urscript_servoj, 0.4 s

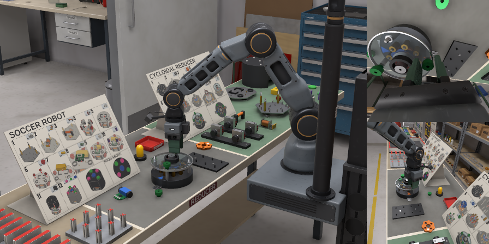R joints -27 24 106 0 50 8, 450 202 93, -1 0 -100, 34 -94 0, 30. Torso joints 490. Base. Camera -544 1677 899, 51 -78 -37, -84 -54 -2
servoj([-0.4788, 0.4265, 1.8559, -0.0009, 0.8657, 0.1332])
rq_move(172)
set_torso([0.490])
set_base([0.000, 0.000, 0.0000])

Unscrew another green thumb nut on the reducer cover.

servoj([-0.4816, 0.4264, 1.8563, -0.0057, 0.8648, 1.1037])
set_base([0.000, 0.000, -0.0002])
